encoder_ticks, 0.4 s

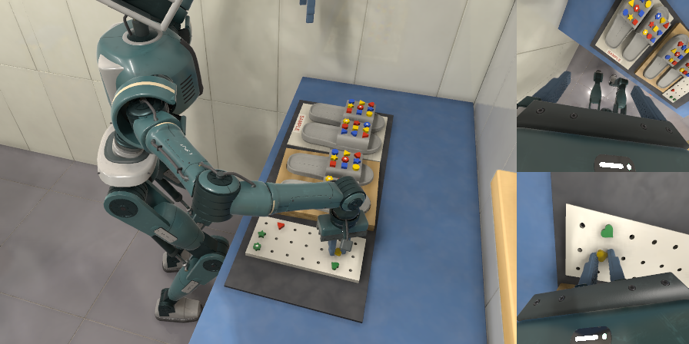R joints 96 64 -113 80 -84 73 -79, 486 -445 35, 0 1 -100, -100 -7 0, 19. L joints 141 23 -125 72 -44 97 -143, 485 168 383, 0 0 -100, 0 -100 0, 110. Torso joints 342. Base. Camera 242 -1096 971, 5 71 -70, 100 -9 -1
3145,2776,761,2960,1095,2883,1145,19,3657,2309,630,2864,1550,3155,422,110,342,0,0,2048

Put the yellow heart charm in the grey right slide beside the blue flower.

3159,2780,767,2966,1096,2902,1150,14,3657,2310,630,2864,1550,3155,422,110,342,0,0,2048
